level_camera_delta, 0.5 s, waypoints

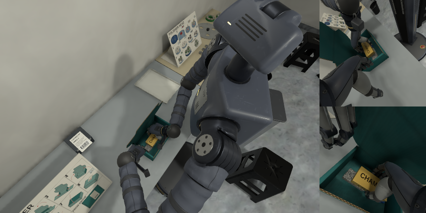R 28 1017 403, 0 100 0, -84 0 55, 50, tips 14 13 124, 21 78 125, 4 78 125, -12 78 122, -28 90 109. L -66 945 241, -19 98 -11, -52 -19 -83, 83, tips 15 2 124, 21 -95 125, 4 -96 125, -13 -96 121, -27 -93 108. Base. Camera 1077, 5 85 52, 100 -6 0

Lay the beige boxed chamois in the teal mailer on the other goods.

R500513500500500500485t501515498i500492499m500496499r500498500l500500500 L500500500500500500499t500500500i500500500m500500500r500500500l499497499 B500500500
